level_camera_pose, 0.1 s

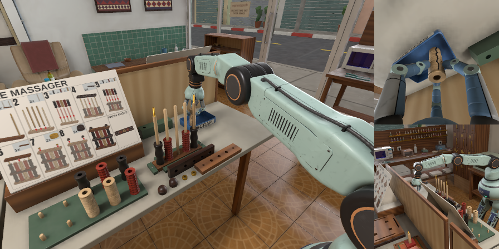R 18 453 853, -8 98 16, -88 -14 45, 30, tips 0 -24 145, 20 11 145, -20 11 145. Base. Camera 1360, -1 53 85, 100 2 0
R504613463492598516412486545030t500500500i500500500m500500500 B500500500

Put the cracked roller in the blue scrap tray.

R504614463492598516412486545015t500503499i496498498m503498499
